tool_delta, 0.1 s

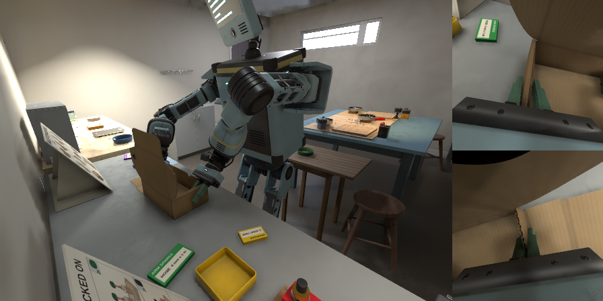R -314 438 745, -22 96 -19, -66 0 75, 2. L -133 414 619, -55 60 -57, -71 2 70, 21. Base. Camera 455, -1 36 93, 100 4 0

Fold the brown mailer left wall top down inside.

R495501515499499499498 L502493502502499502487 B500500500
